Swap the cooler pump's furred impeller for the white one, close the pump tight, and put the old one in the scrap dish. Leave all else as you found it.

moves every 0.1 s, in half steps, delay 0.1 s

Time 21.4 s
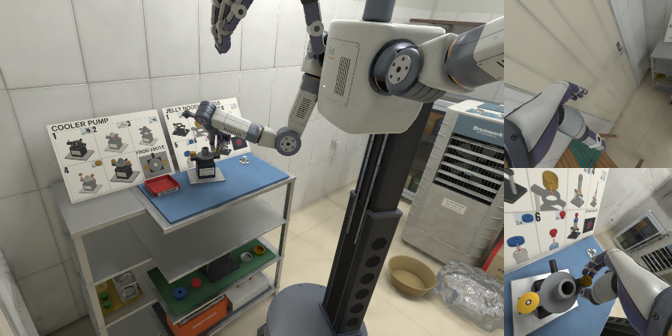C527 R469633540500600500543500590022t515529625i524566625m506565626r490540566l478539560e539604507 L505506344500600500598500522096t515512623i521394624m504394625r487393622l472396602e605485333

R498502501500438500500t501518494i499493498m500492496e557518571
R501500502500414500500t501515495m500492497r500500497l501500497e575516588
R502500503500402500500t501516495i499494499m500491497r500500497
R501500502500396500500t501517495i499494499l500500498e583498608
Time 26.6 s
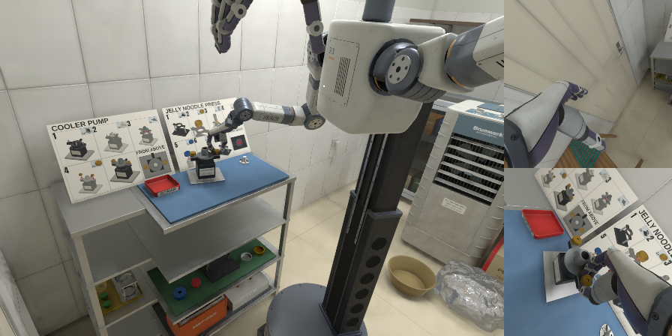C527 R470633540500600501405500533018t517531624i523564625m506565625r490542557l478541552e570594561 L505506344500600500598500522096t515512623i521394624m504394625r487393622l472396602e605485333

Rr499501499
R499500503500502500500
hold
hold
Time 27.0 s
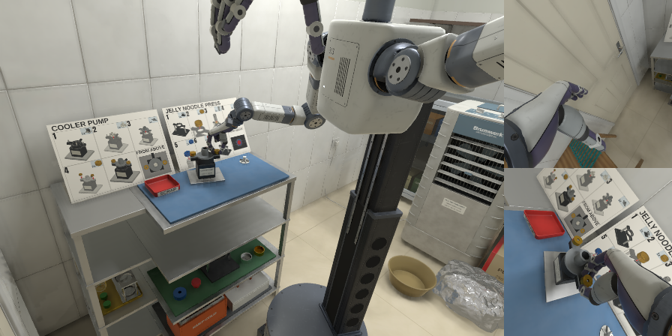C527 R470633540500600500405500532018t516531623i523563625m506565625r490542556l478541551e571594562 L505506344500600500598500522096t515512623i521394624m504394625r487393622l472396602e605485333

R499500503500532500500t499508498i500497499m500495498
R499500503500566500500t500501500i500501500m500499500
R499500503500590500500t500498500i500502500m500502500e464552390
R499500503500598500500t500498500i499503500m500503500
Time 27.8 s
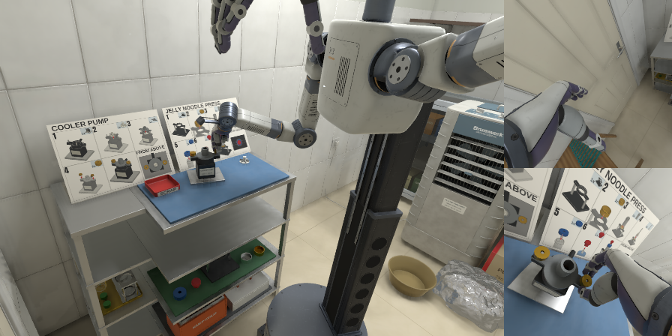C527 R470633541500600500476500597025t516528624i523567625m507568625r489543556l478542551e557605534 L505506344500600500598500522096t515512623i521394624m504394625r487393622l472396602e605485333

R496498500500598500500e418494389
R497498499500582500500t499501500i500502500m500499500e427486378
R501500497499524498500t500510498i499497499m500496499r500500501l500500501e478494443
R502502499501458497500t501518495i499493498m499493497r500500497l500500497
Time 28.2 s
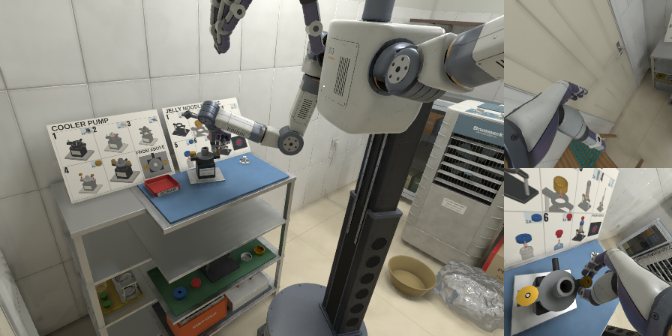C527 R469633540500600499536501593023t515527625i524566625m507566625r490540566l479539560e542605512 L505506344500600500598500522096t515512623i521394624m504394625r487393622l472396602e605485333

R502502503502418499500t502521494i499490498m499489496
R502500503500402500500r500500497e584512580
R501500502501398502500t501519494r500500497l501501498e585500615
R499500503501398502500t500518494m500493497l501501498e578486638
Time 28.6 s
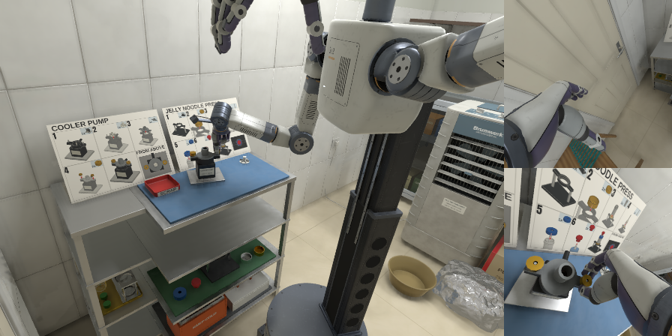C527 R470633540501600500481500598018t517531624i524563625m506563625r491540562l479539557e552607520 L505506344500600500598500522096t515512623i521394624m504394625r487393622l472396602e605485333

R499500503500396500500t499515495i499494498m500494498r500500497l501501498
R499500503497396499500t499513496i499495498m500495498l500500498
R499500503498402501500t498511497m500496499r499501497l500500498e550448624
R501500502498416501500t499508498i499497499m500497499
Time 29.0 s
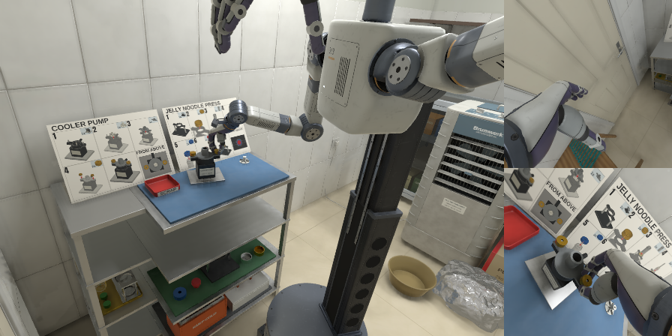C527 R470633540501600501421500562018t516531624i524564625m506564625r491540559l479540554e566602546 L505506344500600500598500522096t515512623i521394624m504394625r487393622l472396602e605485333

R499500503498474501500t500503499i500499500m500499500r500500501l500500501
R498500501498540501500t500499500i500501500m500501500
R497500499498584501500t500497500i500502500m500503500
R497500499500598500500t500497500i500503500m500504500
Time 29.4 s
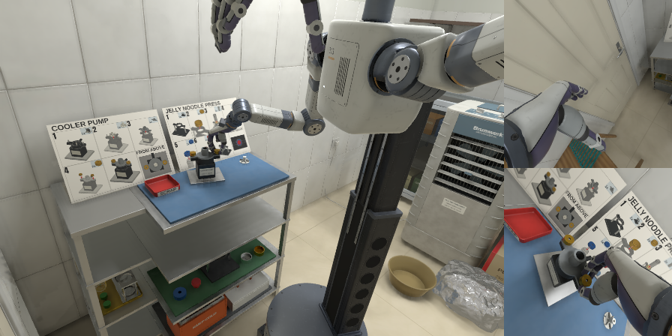C527 R470633541500600500418500558021t516529624i524565625m506565625r490541559l479540554e569599554 L505506344500600500598500522096t515512623i521394624m504394625r487393622l472396602e605485333

R497500499500604500500e432530404
R497500499502602499500m500501500e421514427
R497500502502602499500t499499500r500500502l500500502
R497500499502602499500t499504500i500496500m500496500r500500507l500499505
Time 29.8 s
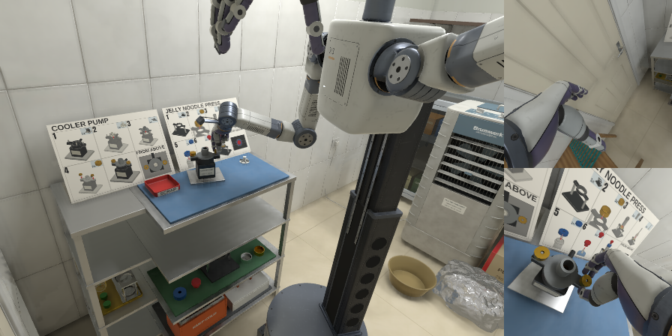C527 R470633541500600500476500597026t516526624i524568625m506568625r490541559l479540554e557605534 L505506344500600500598500522096t515512623i521394624m504394625r487393622l472396602e605485333

R497498499500600500500t499505499i500498499m500498499r500500506e415496385
R497498499500584500500t500512497i499495499m500495498r499500501l500500501e427486378
R499500498502524499500t502519494i499493498m500493497r500500497l501500497e478494447
R502500499502460499500t502518494r500500497
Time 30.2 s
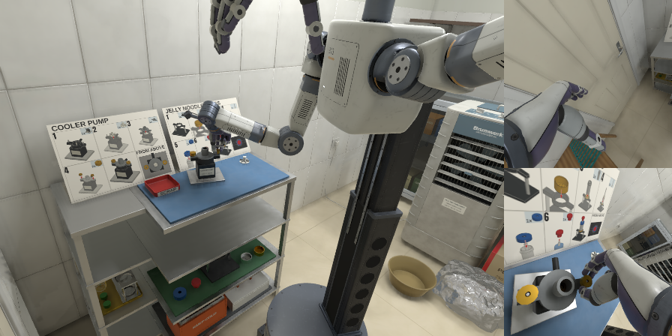C527 R469633540500600499536501593020t515530624i524565625m506565625r490540564l478540558e542605512 L505506344500600500598500522096t515512623i521394624m504394625r487393622l472396602e605485333

R502500503502418499500i499491498m500491497r500500497l501501498
R502500503500402500500t501515496m500491497r500500497l500501498e584512580
R500500504500398500500t501516495l500500498e582500614
R501500502500394500500t501517495i499493498r500500497l500500498e579486639
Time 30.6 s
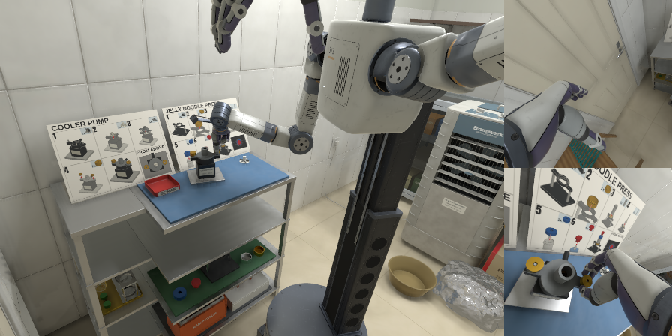C527 R470633540500600501482499598018t515530624i524563625m506564624r490540560l479540555e552607520 L505506344500600500598500522096t515512623i521394624m504394625r487393622l472396602e605485333

R501500502500396500500
R501500502498396501500r500501498l500501498e564458630
R501500502498402501500
R501500502498418501500t501513496i499495498m500495498
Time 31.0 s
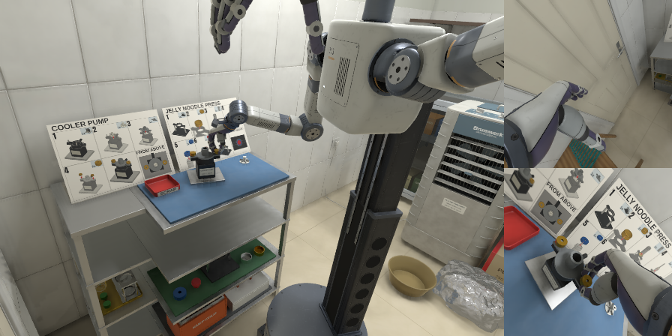C527 R470633540500600501421500561018t515530624i524563625m506564624r490541558l479541552e566602546 L505506344500600500598500522096t515512623i521394624m504394625r487393622l472396602e605485333

R499500503498476501500t500504499i500498499m500498499l500500501
R498500501498540501500t500499500i500501500m500501500r500499501l500499501
R497500499498582501500t499497500i500502500m500503500
R499500498500598500500e448546384
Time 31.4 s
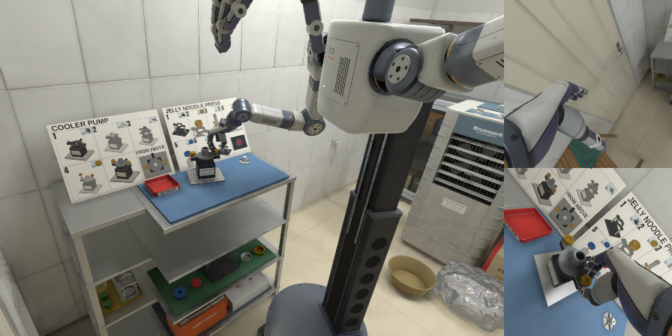C527 R470633541500600500419500558021t515529624i524565625m506564624r491540558l478540553e569599554 L505506344500600500598500522096t515512623i521394624m504394625r487393622l472396602e605485333

R499502498499602498500e429530407
R497500499500604500500e418516424
R497500502502606499500
R498500501502604499500t500503501i499497501m500497501r499500508l501499507
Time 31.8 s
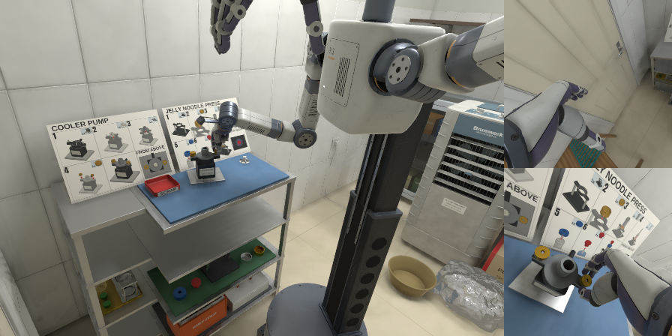C527 R470633541500600500476500597024t515527624i524566625m506567624r491540558l478540553e558606534 L505506344500600500598500522096t515512623i521394624m504394625r487393622l472396602e605485333

R497500499500598500500t500504499i499500500m500499500r499500507l501499506e417494387
R496498498500582500500t501511498i499497499m500497499r500501503l500500503e427486378
R498500497501524497500t502518495i499494498m500495498r500501497l500500498e475494442
R502500499501460497500t502518495i499493498m500493497
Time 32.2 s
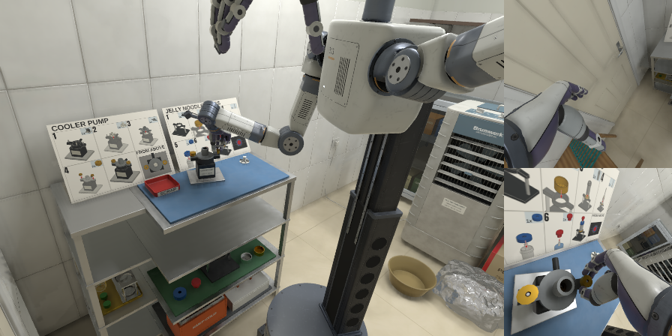C527 R469633540499600499536501593020t514530624i523565625m506566625r490540564l479539558e542605512 L505506344500600500598500522096t515512623i521394624m504394625r487393622l472396602e605485333

R505500504502418499500t501513496i499492498m499491497r500500497l501501498e572516565
R505500504500404500500t500510497i499493498r500500497l501501498
R502500503501396502500t500513496i499493498l501501498e586500613
R501500502500396500500t499517495i499493498r500501497l500500498e580484637
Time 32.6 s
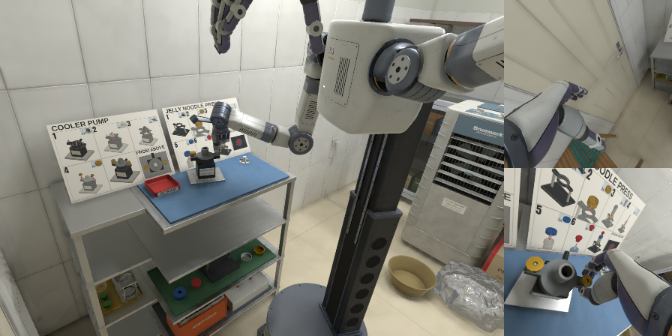C527 R470633540501600500482500598019t516530624i523564625m505563624r490541560l479540555e552607520 L505506344500600500598500522096t515512623i521394624m504394625r487393622l472396602e605485333

R501500502500394500500t499518494i499493498l500500498
R501500502498396501500r500501498l500500498e563460628
R502500503498402501500t498517494r500501498l500501498
R499500503498412501500
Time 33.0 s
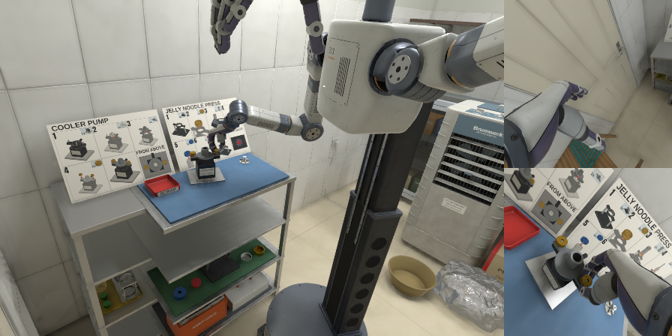C527 R470633540500600501421500561018t516531624i523564625m505563624r490542557l479540552e566602546 L505506344500600500598500522096t515512623i521394624m504394625r487393622l472396602e605485333

R499500503498446501500
R499500503498478501500
hold
hold
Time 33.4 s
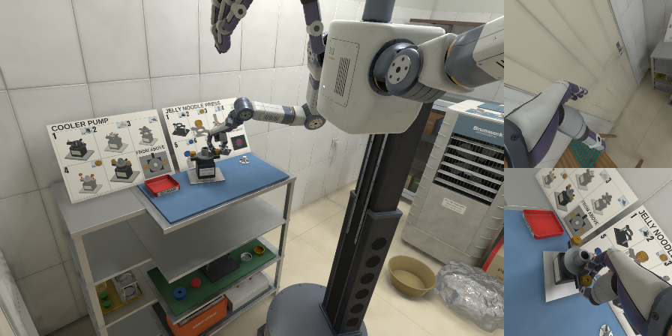C527 R470633540500600501405500533018t516531624i523564625m505564624r490542556l478541551e571595561 L505506344500600500598500522096t515512623i521394624m504394625r487393622l472396602e605485333

hold
R499500503500532500500t499508498i500496499m500496499
R498500501500564500500t501500500i500499500m500499500e477544420
R498500501500588500500t500498500i500502500m500502500
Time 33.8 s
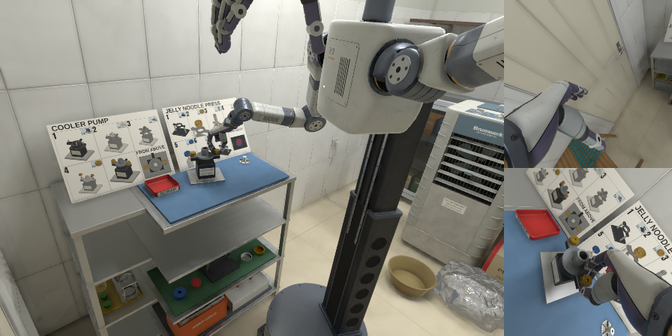C527 R470633541500600500411500545019t516530624i524564625m505564625r490542556l478541551e571596558 L505506344500600500598500522096t515512623i521394624m504394625r487393622l472396602e605485333

R498500501500598500500i499503500m500502500
R499502498500604500500e430532400
R496500498502602499500i499500500m500501500e417516425
R497500499502604499500i500499500
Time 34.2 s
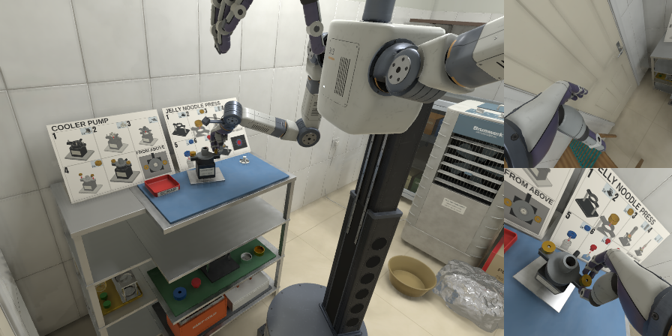C527 R470633541500600500460500592023t515528624i523567625m505566625r490542556l478541551e561605537 L505506344500600500598500522096t515512623i521394624m504394625r487393622l472396602e605485333

R497500499499602498500t500499501i501497501m501498501r500498510l501498508
R496500500499596498500e418492389
R497498499502580499500t500504500i501500500m501500500r500499507l500499506e427484381
R500500496502522499500t501513497i499497498m500496498r500501499l500501500e480494446
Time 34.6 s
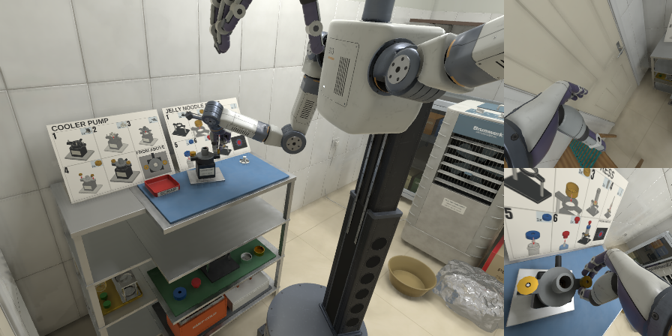C527 R469633541500600500527501596023t515526625i524564626m506565626r490540565l479539559e545606518 L505506344500600500598500522096t515512623i521394624m504394625r487393622l472396602e605485333

R501502497502460499500t502521494i499492497m500491496r500500497l500500497
R502502503500416500500t501519494i499490497m499488496r500500497l501500497
R504500502500402500500t500515495i499492498m499491497r500500497l501500498e584512580
R502500503500396500500t500517494i499493498m500491497r500500497l501501498e585500615
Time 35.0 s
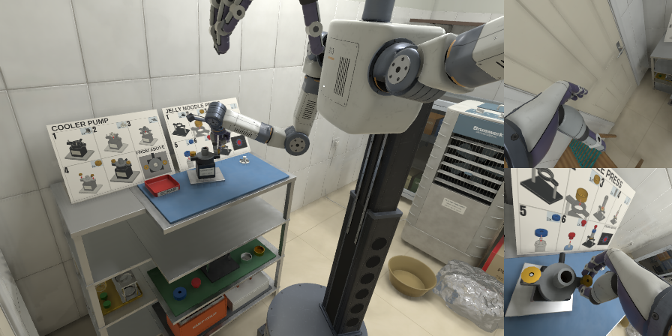C527 R469633540500600500498500600018t517531624i524563625m506564625r491540562l479539556e548606516 L505506344500600500598500522096t515512623i521394624m504394625r487393622l472396602e605485333

R501500502500396500500t499519494i498492498l500500498e578484638
R501500502500394500500r499500497l500500498
R502500503498396501500l500500498e564458630
R502500503498402501500
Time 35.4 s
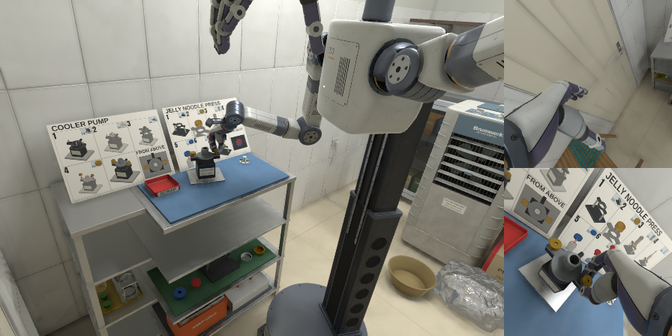C527 R470633540501600501432499574018t517531624i523563625m507564625r490540559l479540554e563604540 L505506344500600500598500522096t515512623i521394624m504394625r487393622l472396602e605485332

R502500503498418501500t499513496i499495499m499494498r500501499
R499500503498478501500t499504499i500498499m500498499r500501500
R499500503498540501500t500499500i500501500m500501500r500500501l500500501
R498502501500584500500t499497500i500502500m500503500e466550398
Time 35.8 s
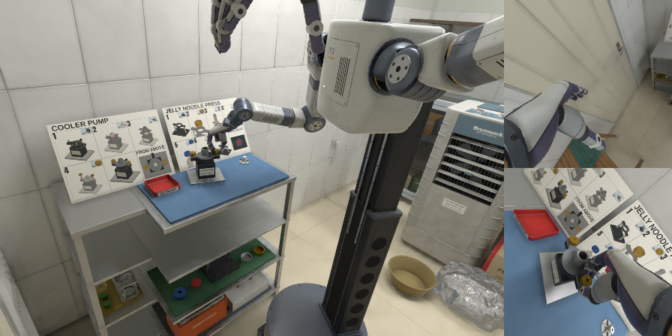C527 R470633540500600500411500545019t517530624i524564625m506565625r490541558l479540553e570596558 L505506344500600500598500522096t515512623i521394624m504394625r487393622l472396602e605485332

R497500499500598500500t500497500i500503500m500503500
R496500498500604500500e429532403
R497500499500604500500e419516421
R497500502502604499500t499499500r500500502l500500502
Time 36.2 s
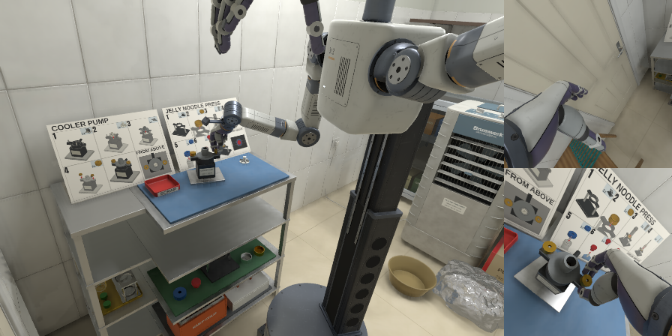C527 R470633540500600500459500591026t517527624i524567625m506568625r490540559l478540554e561605537 L505506344500600500598500522096t515512623i521394624m504394625r487393622l472396602e605485333

R498500501501604497500t498504500i500496500m500496500r500500507l501499506
R497498499500598500500t499506499i500499500m500498499r500500506e417494387
R497498499500584500500t500512497i499496499m500495498r500501502l501500501e427486378
R499500498502524499500t502518494i499494498m499494497r500500497l500500497e476494444
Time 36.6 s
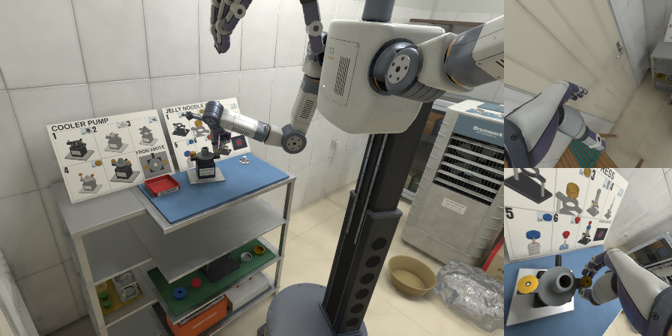C527 R469633541499600500527501596022t514528624i524565625m506565625r490540565l479539559e545606519 L505506344500600500598500522096t515512623i521394624m504394625r487393622l472396602e605485333

R500502500502458499500t503519494i499493498m499493497r500500497l501500497
R502500503502418499500t502513496r500500497l501500498
R502500503500402500500t501511497i499495498m500494498r500500497l501501498e584512580
R500500504500398500500t500513496i499494498m501494498l500500498e583500616
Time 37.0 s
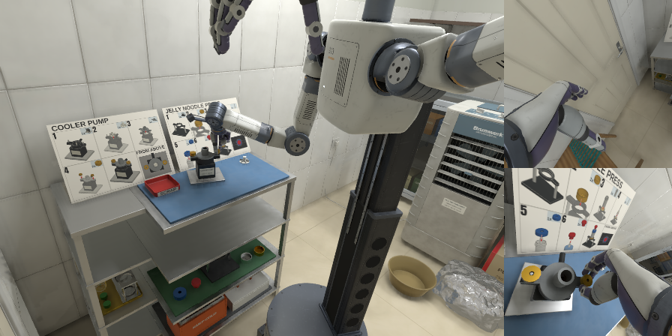C527 R469633540501600500499500600018t516531624i523564625m505564624r490540561l479539556e548606516 L505506344500600500598500522096t515512623i521394624m504394625r487393622l472396602e605485333

R499500503500396500500t499516495i499494498m501494498r500500497l500500498e579484639
R499500503500394500500t499517494i499493498l500500498
R499500503498396501500r500501498l500501498e564460630
R499500503498400501500i499494499m500493498r500501498
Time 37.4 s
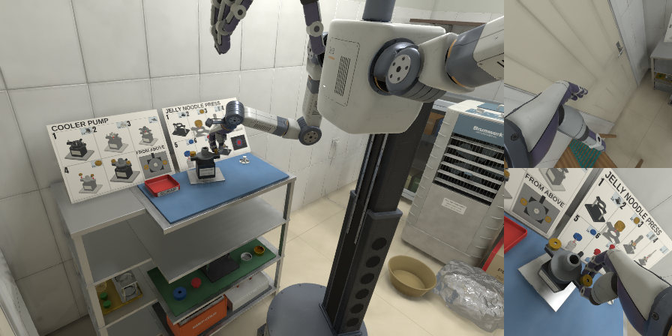C527 R470633540501600501433500574018t516531624i523564624m506564624r490540558l479540553e563604540 L505506344500600500598500522096t515512623i521394624m504394625r487393622l472396602e605485332

R499498503498418501500t499513496i499495499m500495498
R499498503498476501500t500504499i500498499m500498499r500499500
R498500501498540501500t500499500i500501500m500501500r500499501l500499501
R497500499498582501500t499498500i500502500m500502500e466548398
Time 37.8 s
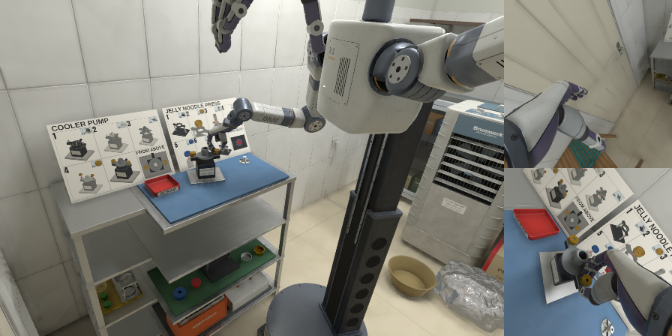C527 R470633541500600500411500545019t516530624i524564624m507564624r491540557l479540552e570596558 L505506344500600500598500522096t515512623i521394624m504394625r487393622l472396602e605485333

R497500499500598500500
R499500498500602500500e432530404
R497500499502604499500t501501500i500498500e419516421
R496500500502604499500
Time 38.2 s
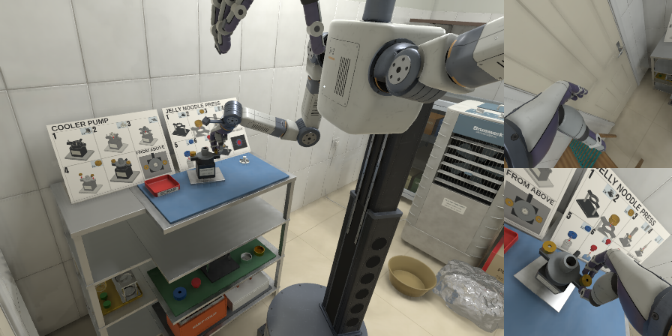C527 R470633540500600500459500591023t515528624i524566625m507566624r491540558l478539553e561605537 L505506344500600500598500522096t515512623i521394624m504394625r487393622l472396602e605485333

R497500499502604499500t500499501i500497501m500497501r499500508l501500507
R497500499500598500500t500504499i500501500m500500501e418494389
R497500499500584500500t501512497i499498499m499497499r500501504l500500503e427486378
R501500497501522497500t502519494i499495498m499494497r500501497l500500498e477494446
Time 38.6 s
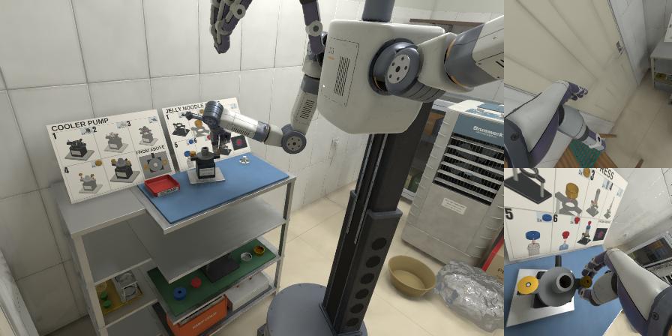C527 R469633541499600500527500596022t515528624i523564625m507565625r490540565l479539559e545606518 L505506344500600500598500522096t515512623i521394624m504394625r487393622l472396602e605485333

R502500499501460497500t502518495i499494498m499492497r500500497
R502500503500418500500i499491498m500490497r500500497l501501497e572516565
R504500502498402501500r500500497
R502500503501396502500l501501498e586500613
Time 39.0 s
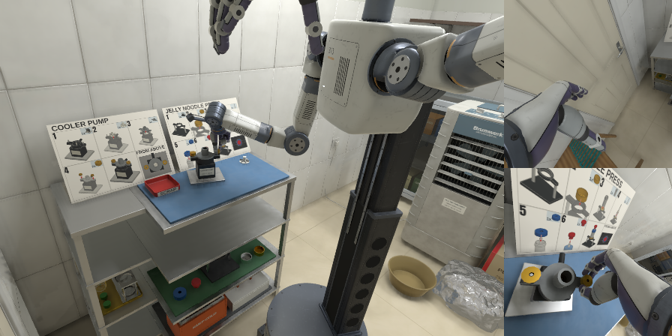C527 R469633540501600500499500600018t516531624i523564625m506564625r490540561l479540555e548606516 L505506344500600500598500522096t515512623i521394624m504394625r487393622l472396602e605485333

R501500502501394502500t500517495m500493497r500501497l500500498e580486637
R501500502500396500500l500500498
R501500502499396498500e561458630
R501500502498402501500t499517494r500501498l500501498
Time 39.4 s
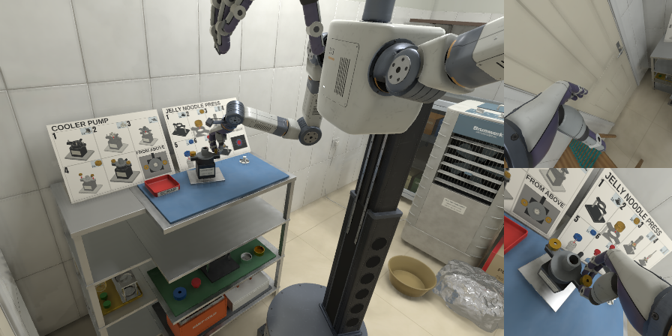C527 R470633540501600501433500574018t517531624i523563625m506564625r490541558l479540553e564604540 L505506344500600500598500522096t515512623i521394624m504394625r487393622l472396602e605485333

R501500502498412501500
R501500502498444501500
Rt499516495r499501499l500501499
hold
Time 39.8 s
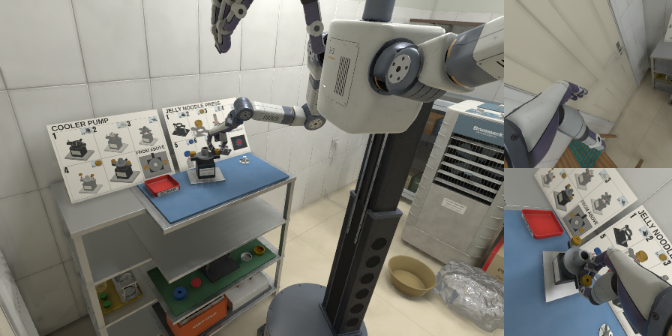C527 R470633540500600501405500532018t516531624i523564625m506564625r490542556l478541551e571595560 L505506344500600500598500522096t515512623i521394624m504394625r487393622l472396602e605485333

hold
hold
R499500503500532500500t499508498i499496499m500496499
R498500501500566500500t501500500i500499500m500499500
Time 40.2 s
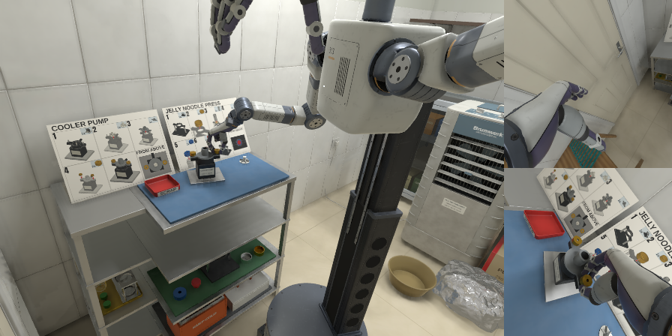C527 R470633540500600501406500533018t516531624i523564625m506564625r490543556l478542551e571594561 L505506344500600500598500522096t515512623i521394624m504394625r487393622l472396602e605485333

R498500501500590500500t500498500i500502500m500502500e462554391
R498502501500598500500t500498500i500503500m500503500
R497502499500602500500e431530406
R498500497500604500500e419516421
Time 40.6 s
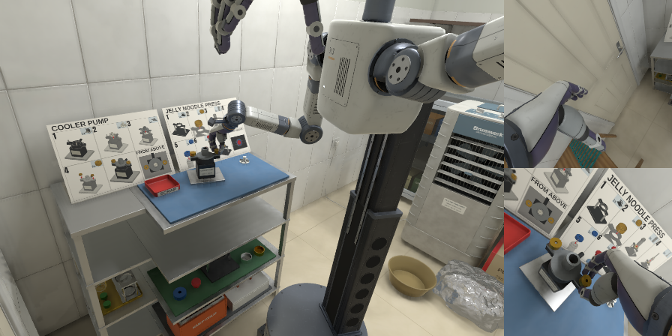C527 R470633541500600500443500582024t515527624i524566625m506566625r490543556l478542551e565604542 L505506344500600500598500522096t515512623i521394624m504394625r487393622l472396602e605485333

R497498499502604499500
R497500499501602497500t500503500i500496500m500496500r501498510l501497509
R496500500501598497500t500505499i500499500m500498500l501497508e415494385
R497500499502582499500t501512497i500496499m500496499r500499505l501499505e427486378
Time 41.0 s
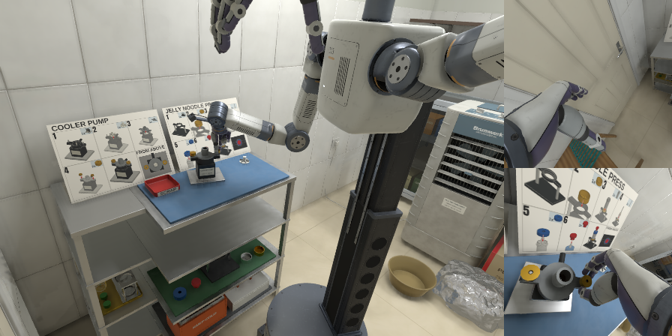C527 R469633541500600500512500599022t515528624i524565625m506565625r490541561l479540555e549606524 L505506344500600500598500522096t515512623i521394624m504394625r487393622l472396602e605485333

R499500498502524499500t502519494i499494498m500494497r500500497l500501498e479494445
R500500500502458499500i499493498m500493497r500500497l501500497
R502500503500416500500t502516495i499491497m500490496r500500497l500500498
R502500503498400501500m500491497r500500497l500501498e585512578
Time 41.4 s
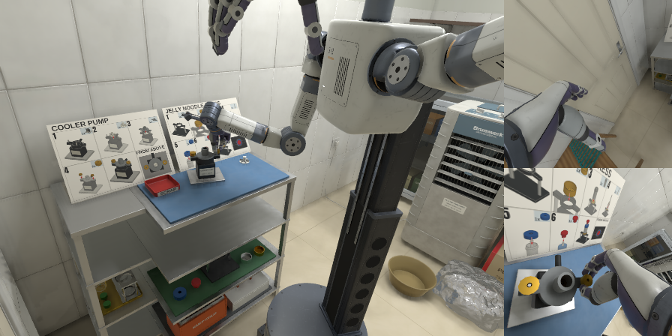C527 R469633540501600501516499599018t515532623i523564625m506565624r490540562l479540556e544605513 L504506343500600500598500522096t515512623i521394624m504394625r487393622l472396602e605485333

R500498504500396500500i499492498l500501498e585502615
R499498503500394500500m500493497r500501497l500501498e579486639
R499500503500396500500
R499500503498396501500t500518494r500501498l500501498e564458630
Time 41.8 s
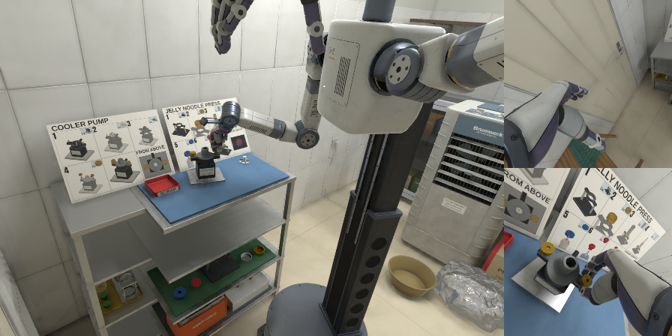C527 R470633540501600501447500585018t516531624i524563625m506563624r490541558l479541553e560606533 L505506344500600500598500522096t515512623i521394624m504394625r487393622l472396602e605485333

R499498503498400501500
R499498503498416501500t500514496i499495498m500495498
R498500501498474501500t500504499i500498499m500498499l500500501
R498500501499540503500t500499500i500501500m500501500r500500501
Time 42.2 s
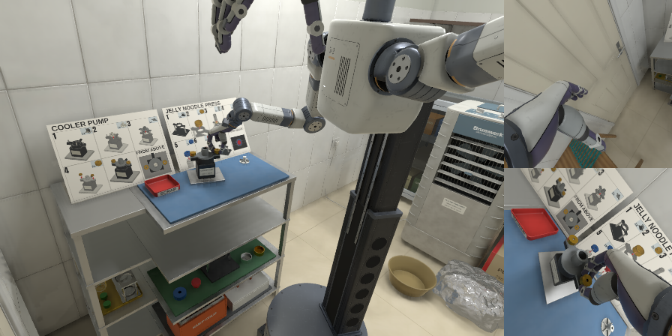C527 R470633541501600501408500539018t516531624i524564625m506563624r490542557l478542552e570597557 L505506344500600500598500522096t515512623i521394624m504394625r487393622l472396602e605485333

R497500499499582503500t499497500i500503500m500503500e467548400
R499500498500598500500
R498500497499602498500i500501500e430530405
R496500498500604500500e419516421
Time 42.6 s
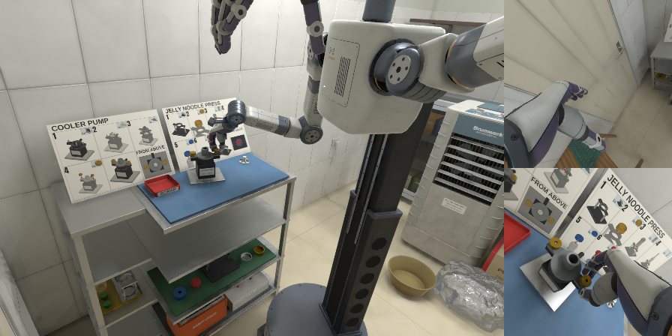C527 R470633541500600500443500582024t515527624i524567625m507566624r491542558l478542553e565604542 L505506344500600500598500522096t515512623i521394624m504394625r487393622l472396602e605485333

R496500500502604499500t500499500r500499503l501498503
R498500501502602499500t500503501i500497501m500497501r500499508l501497507
R497498499502600499500t500499500e415494385
R499500498502584499500t500502499i499501500m500501500e427486378
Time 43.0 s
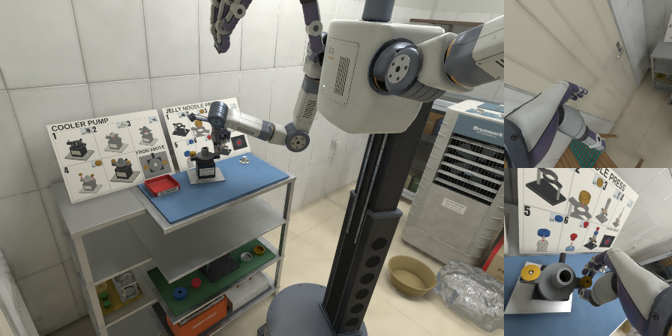C527 R469633541500600500512500599024t515526625i524565625m507565625r491540563l479539557e549606524 L505506344500600500598500522096t515512623i521394624m504394625r487393622l472396602e605485333

R500502496499522498500t501509498i499499499m500500499r499500500l500501499e477494446
R501502497499458498500t501516496i499496498m499495497r499500497l501500497
R502500503500416500500t501517495i499493498m499492497l501500497
R504500502500404500500i499493498r500500497l501500497e583512578
